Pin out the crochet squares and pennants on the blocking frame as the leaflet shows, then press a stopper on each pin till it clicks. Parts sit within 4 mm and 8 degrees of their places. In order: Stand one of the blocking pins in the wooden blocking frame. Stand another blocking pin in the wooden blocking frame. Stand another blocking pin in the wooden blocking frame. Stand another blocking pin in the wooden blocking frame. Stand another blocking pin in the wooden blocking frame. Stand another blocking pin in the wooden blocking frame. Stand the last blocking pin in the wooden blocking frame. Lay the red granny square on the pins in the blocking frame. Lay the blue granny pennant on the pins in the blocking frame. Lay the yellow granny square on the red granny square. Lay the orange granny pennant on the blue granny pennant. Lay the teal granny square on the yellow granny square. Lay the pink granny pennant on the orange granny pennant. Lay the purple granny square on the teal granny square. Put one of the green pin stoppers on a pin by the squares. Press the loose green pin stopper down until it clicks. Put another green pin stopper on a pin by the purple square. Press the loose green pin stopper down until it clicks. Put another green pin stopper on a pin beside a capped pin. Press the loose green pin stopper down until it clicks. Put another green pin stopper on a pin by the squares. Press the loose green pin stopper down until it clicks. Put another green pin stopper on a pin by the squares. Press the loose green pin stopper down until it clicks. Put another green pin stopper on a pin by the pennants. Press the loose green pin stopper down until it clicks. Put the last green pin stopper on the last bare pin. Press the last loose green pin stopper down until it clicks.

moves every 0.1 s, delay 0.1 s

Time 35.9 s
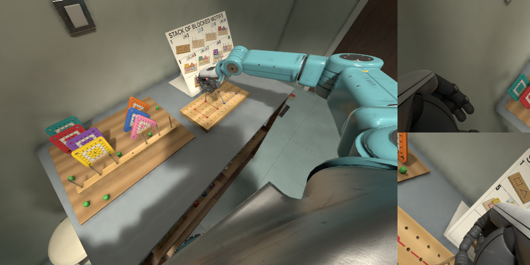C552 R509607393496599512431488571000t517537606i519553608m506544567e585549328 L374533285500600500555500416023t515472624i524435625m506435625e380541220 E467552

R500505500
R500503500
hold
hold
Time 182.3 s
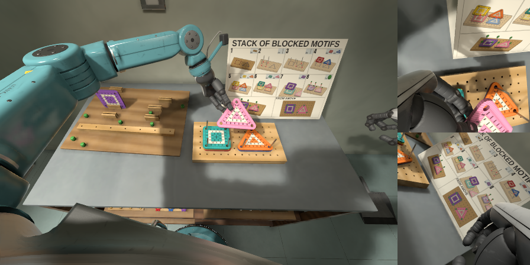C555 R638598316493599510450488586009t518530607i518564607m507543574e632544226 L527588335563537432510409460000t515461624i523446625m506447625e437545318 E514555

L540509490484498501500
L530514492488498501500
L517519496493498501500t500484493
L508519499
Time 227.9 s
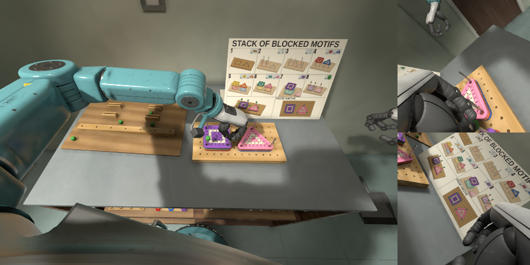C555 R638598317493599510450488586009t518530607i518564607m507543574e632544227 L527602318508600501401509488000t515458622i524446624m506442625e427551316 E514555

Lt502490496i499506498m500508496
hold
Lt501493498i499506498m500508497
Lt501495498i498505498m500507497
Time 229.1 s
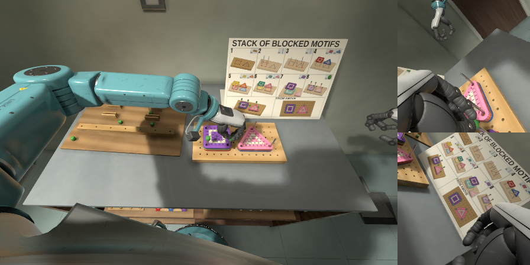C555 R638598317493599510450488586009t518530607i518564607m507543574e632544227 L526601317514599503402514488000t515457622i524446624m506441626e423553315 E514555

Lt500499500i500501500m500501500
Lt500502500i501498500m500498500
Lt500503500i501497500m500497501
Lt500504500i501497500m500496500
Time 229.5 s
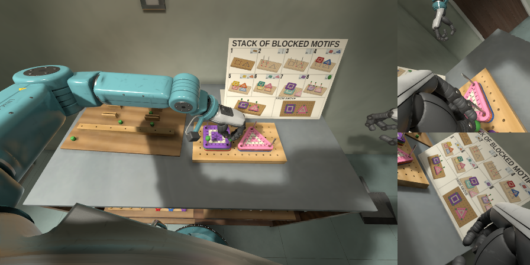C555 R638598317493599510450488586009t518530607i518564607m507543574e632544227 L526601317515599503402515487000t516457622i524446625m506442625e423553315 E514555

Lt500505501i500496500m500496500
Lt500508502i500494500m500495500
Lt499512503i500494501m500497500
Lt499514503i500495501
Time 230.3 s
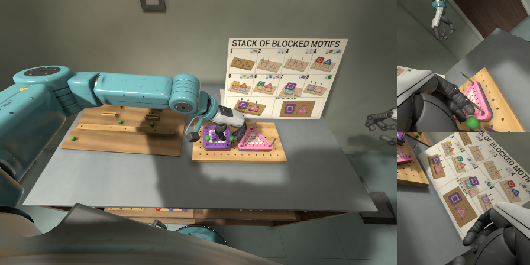C555 R638598316493599510450488586009t518530607i518564607m507543574e632544226 L526601317514599503402514487024t515475625i524437625m506435625e423553314 E514555

hold
Lt500497500i500499500
L500499500t500501500i500497500m500498500
L500491500
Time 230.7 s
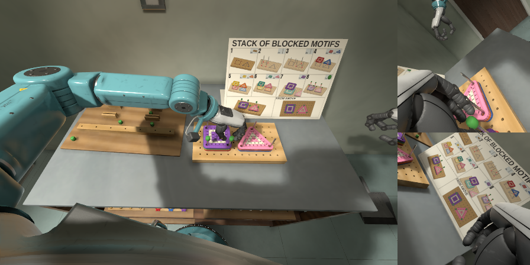C555 R638598317493599510450488586009t518530607i518564607m507543574e632544226 L526601317514599503402514487021t515471625i524436625m506435625e423553314 E514555

L499482500
L492476501500501500500
L482476502
L466486503500501501500e469484493
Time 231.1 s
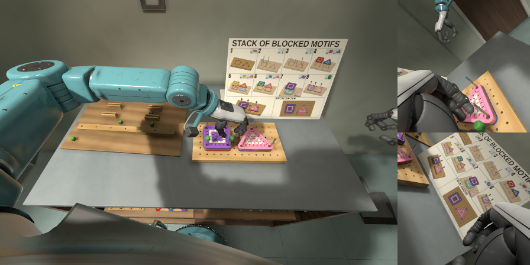C555 R638598317493599510450488586009t518530607i518564607m507543574e632544226 L525595317514599503402514488024t515473625i524434625m506433625e421550315 E514555

L453497504499502502500
L447502505499502502500
L446503505499502502500
L446504504500503502500
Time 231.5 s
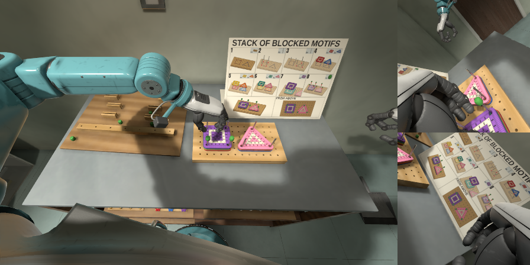C555 R638597316493599510450488586009t518530607i518564607m507543574e632543226 L507591319513599502401513490025t515473625i524433625m506433625e405545309 E514555

L447504505500503502500
L446504505499502502500
L446503505499502502500
L446503505499502502500
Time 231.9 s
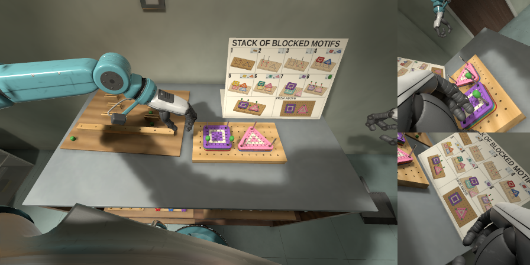C555 R638597316493599510450488586009t518530607i518564607m507543574e632543226 L484593321510599502401511493025t515473625i524433625m506433625e388543296 E514555

L446504505499502502500
L446504505500502502500
L447504505500503502500
L447503505500503502500
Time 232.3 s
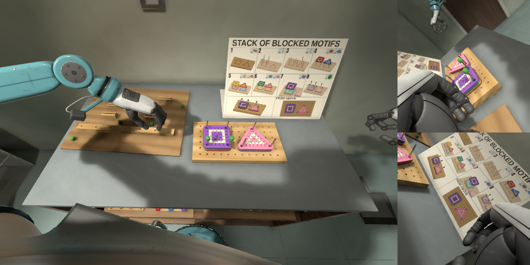C555 R638597316493599510450488586009t518530607i518564607m507543574e632543226 L461594323508600501400508496025t515473625i524433625m506433625e376540282 E514555

L446503505499502502500
L446503505500502502500
L446504505500502502500
L447504505500502502500
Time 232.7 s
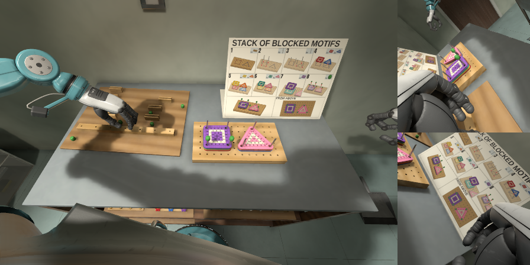C555 R638597316493599510450488586009t518530607i518564607m507543574e632543226 L438595325507600501400507499025t515473625i524433625m506433625e371536271 E514555

L447503505499503502500
L446503505499503503500
L446503505
L446504505500502502500
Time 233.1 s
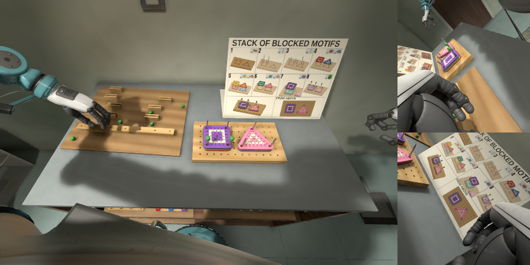C555 R638597316493599510450488586009t518530607i518564607m507543574e632543226 L415597327504600500400504503025t515473625i524433625m506433625e369534266 E514555

L447504505500502502500
L447505505500502503500
L449508505500502503500
L457519504500502502500
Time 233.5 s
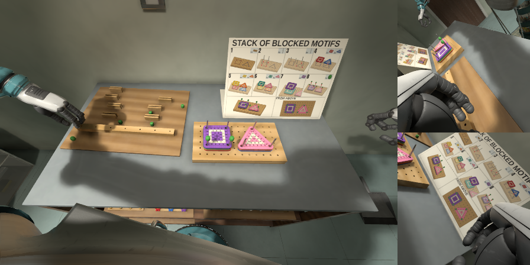C555 R638597316493599510450488586009t518530607i518564607m507543574e632543226 L392598329502600500400502505025t515473625i524433625m506433625e369535266 E514555

L469529503
L483530502499501502500
L494524501
L499513501
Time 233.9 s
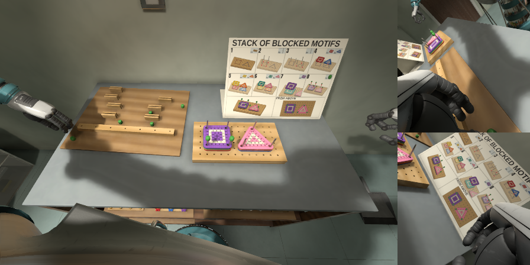C555 R638597316493599510450488586009t518530607i518564607m507543574e632543226 L378608330501600499400501507025t515473625i524433625m506433625e372539272 E514555

hold
L500501500
hold
L500501500
L500506499501500500500
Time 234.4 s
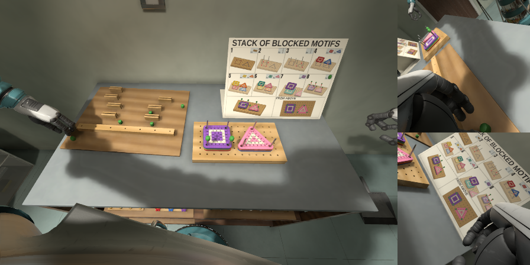C555 R638597316493599510450488586009t518530607i518564607m507543574e632543226 L378611330500600499400500508025t515473625i524433625m506433625e372540274 E514555

L501513499
L501517499
L501518499
L500516499
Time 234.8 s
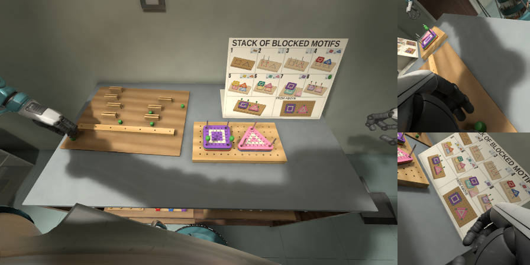C555 R638597316493599510450488586009t518530607i518564607m507543574e632543226 L378616330500600500400500508025t515473625i524433625m506433625e373541274 E514555

L500513500
L500507500
hold
L500500500
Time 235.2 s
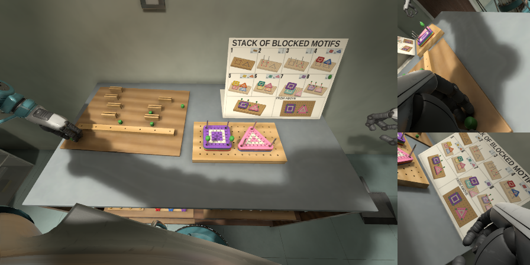C555 R638597316493599510450488586009t518530607i518564607m507543574e632543226 L378621330500600500400500508025t515473625i524433625m506433625e374544276 E514555

Lt500495500i500503500m500503500
Lt500493500i500505500m500505500
Lt500493500i500505500m500505500
Lt500494500i500505500m500505500
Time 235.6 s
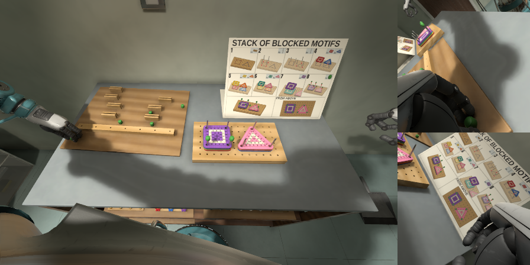C555 R638597316493599510450488586009t518530607i518564607m507543574e632543226 L378621330500600500400500508016t515468625i524437625m506437626e374544276 E514555

Lt500494500i500505500m500505500
Lt500494500i500506500m500505500
Lt500496498i499502499m500501499
Lt501492497i499503499m500502498
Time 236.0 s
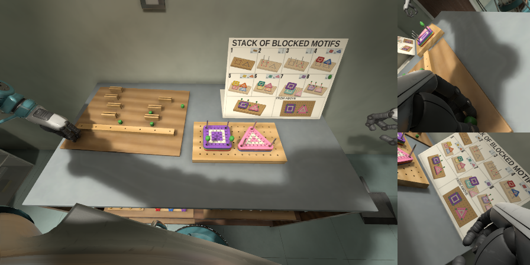C555 R638597316493599510450488586009t518530607i518564607m507543574e632543226 L378621330500600500400500508009t515465626i525441626m506441626e374544276 E514555

Lt501490496i499503498m500503497
Lt501491497m500504498
Li499505498m500505498
Lm500505499
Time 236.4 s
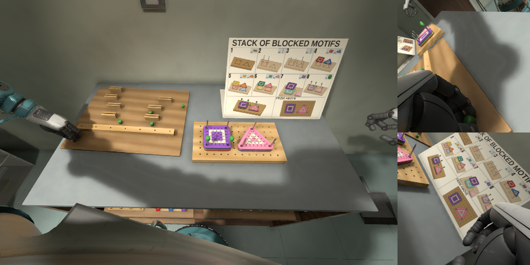C555 R638597316493599510450488586009t518530607i518564607m507543574e632543226 L378621330500600500400500508008t515463624i525440625m506440625e374544276 E514555

hold
L500498500
L500490500
L501479500
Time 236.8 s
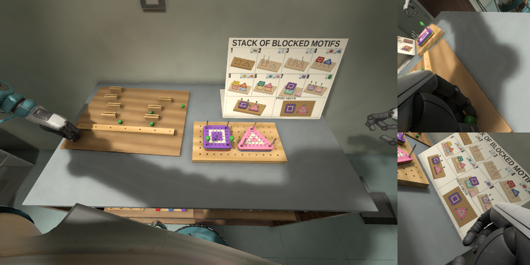C555 R638597316493599510450488586009t518530607i518564607m507543574e632543226 L378621330500600500400500508008t515463624i525440625m506441626e374543276 E514555

L506468500
L514464498
L531472498500501500500
L546485497500502499500
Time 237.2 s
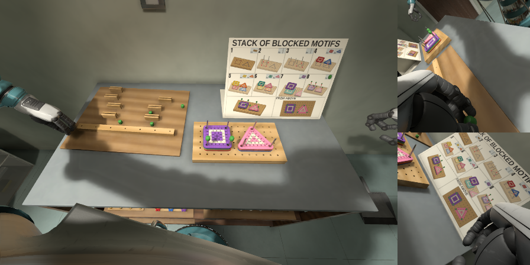C555 R638597316493599510450488586009t518530607i518564607m507543574e632543226 L382608330499600500400499508008t515463624i525440625m506441626e371538271 E514555

L553492496
L555494495500502499500
L555494496
L555494496500502499500
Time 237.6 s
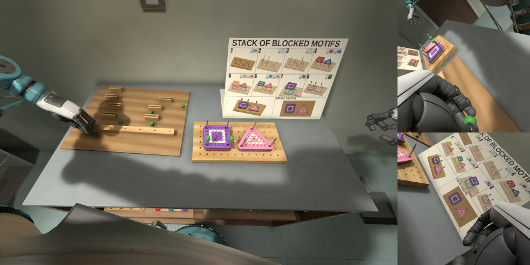C555 R638597316493599510450488586009t518530607i518564607m507543574e632543226 L405604328500600501401500511008t515463624i525440625m506441626e370536268 E514555

L554493496500502499500
L554493496499502499500
L554493496500502500500
L555494496500502500500
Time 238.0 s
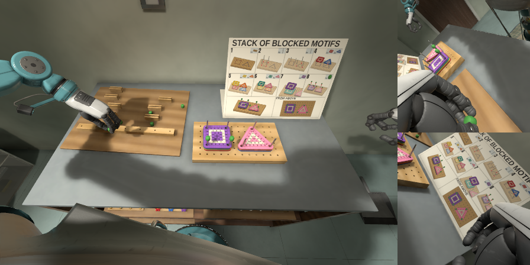C555 R638597316493599510450488586009t518530607i518564607m507543574e632543226 L428601326500600500401500513008t515463624i525440625m506441626e371538271 E514555

L555494496500502499500e512507524
L554494496500502499500e515506527
L554493496e518509528
L554494495500502499500e522512530
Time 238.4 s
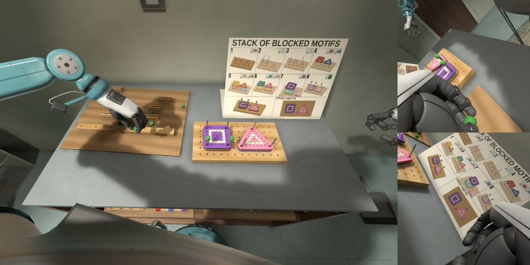C555 R638597316493599510450488586009t518530607i518564607m507543574e632543226 L451599324500600500401500516008t515463624i525440625m506441626e376541281 E514555

L554494496500502499500e525511531
L554494496500502500500e528509532
L554493496500502500500e532507532
L554493496e535506531
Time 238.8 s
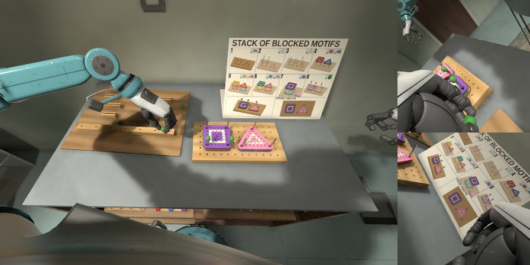C555 R638598316493599510450488586009t518530607i518564607m507543574e632543226 L474596323500600500402500519008t515463624i525440625m506441626e387546295 E514555

L554493496500502499500e539505530
L554494496e542504528
L554494496500502499500e545502525
L554494496
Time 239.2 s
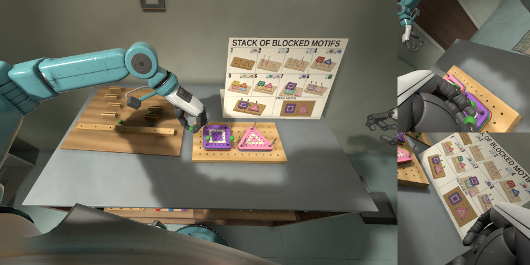C555 R638597316493599510450488586009t518530607i518564607m507543574e632543226 L497593321500600500402500522008t515463624i525440625m506441626e404548308 E514555

L554494495501502500500
L554493496501502500500
L554493496
L553495496500502499500
